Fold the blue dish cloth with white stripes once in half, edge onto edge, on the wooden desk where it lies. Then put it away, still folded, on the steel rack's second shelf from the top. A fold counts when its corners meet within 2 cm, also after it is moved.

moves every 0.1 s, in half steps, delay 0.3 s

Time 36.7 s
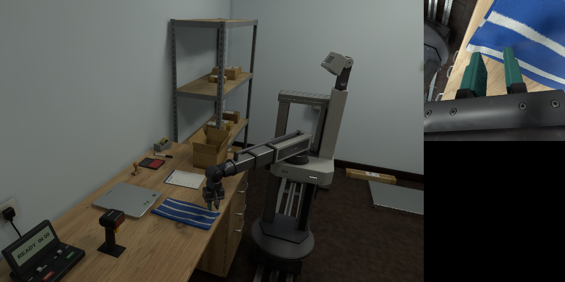C525 R500720529500600500404500471030e520672545

R399500514500536500500
R400500513500536500500
R402500512500536503500
R400500513500536503500
R405500512500532500500
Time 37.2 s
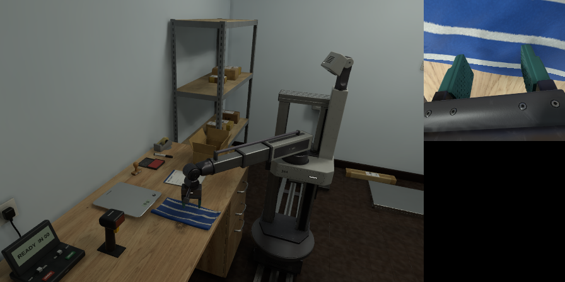C525 R474720533501600500400501503065e495672546

R422500511500528500500
R444500506500520500500
R471500505501510502500
hold
R500500500
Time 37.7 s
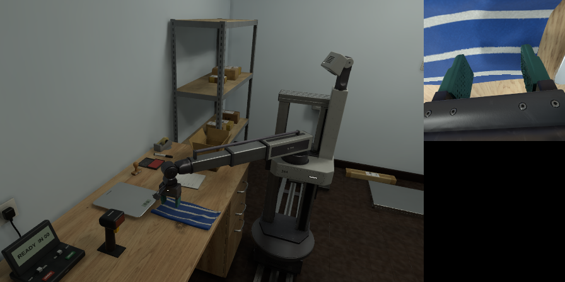C525 R448721536500600500406500535065e469672547

hold
hold
R502510499e500510500
R502522499e500522500
R500528500e500528500
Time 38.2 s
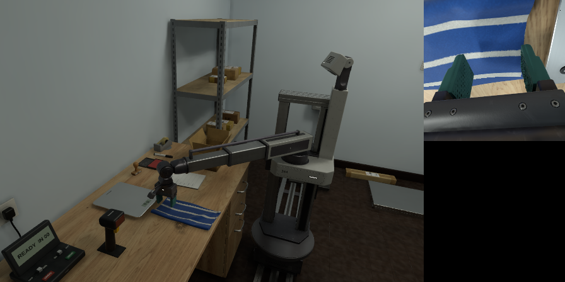C525 R445720536500600501407500537065e468672547

R500520500e498520501
hold
R500502500
hold
hold
